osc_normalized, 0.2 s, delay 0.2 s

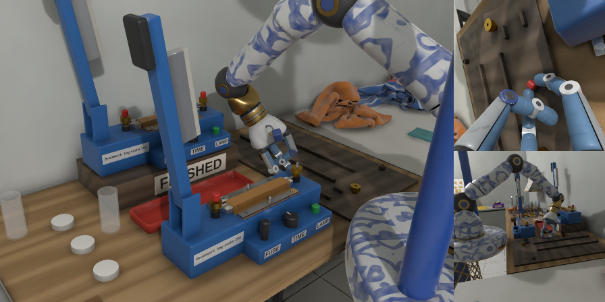R 393 227 28, -19 -59 -79, 23 75 -62, 26, tips 0 28 102, 15 8 148, -15 8 147. Base. Camera -540 471 528, 90 -8 -43, -8 -100 3

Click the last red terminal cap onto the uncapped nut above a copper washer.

[-0.003, -0.015, 0.001, 0.000, 0.001, 0.149, 0.63, 0.000, 0.000, 0.000, 0.000, 0.000, 0.000, 0.000, 0.000, 0.000, 0.000, 0.000, 0.000]
